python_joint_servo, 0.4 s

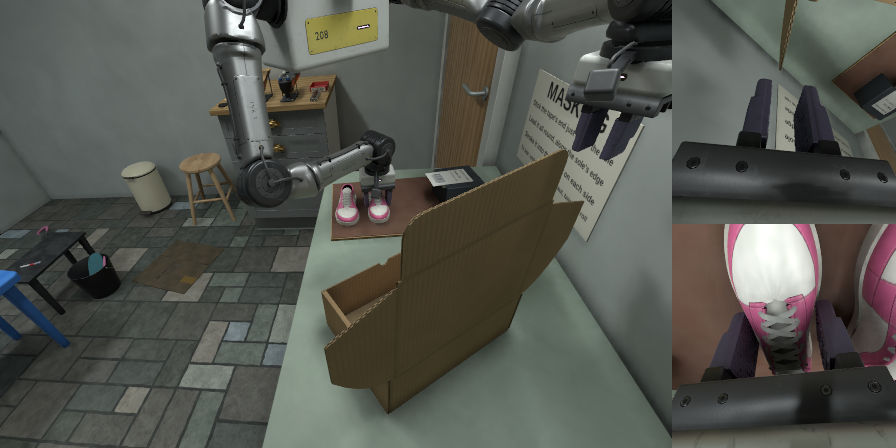R joints 26 19 -92 111 28 -89 125, 186 8 39, -6 4 -100, -54 -84 0, 53. L joints 76 -6 -54 43 52 -102 -56, 664 -22 365, 0 0 -100, -99 10 0, 24. Torso joints 684. Base. Camera 796 -522 564, -68 42 -60, 58 81 -9
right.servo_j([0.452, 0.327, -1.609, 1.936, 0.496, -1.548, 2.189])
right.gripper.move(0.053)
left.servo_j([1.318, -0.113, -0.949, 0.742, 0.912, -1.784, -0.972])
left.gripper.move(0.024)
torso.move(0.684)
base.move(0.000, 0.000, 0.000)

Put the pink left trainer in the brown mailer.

right.servo_j([0.499, 0.323, -1.568, 2.111, 0.565, -1.717, 2.253])
right.gripper.move(0.043)
left.servo_j([1.317, -0.113, -0.949, 0.741, 0.911, -1.783, -0.973])
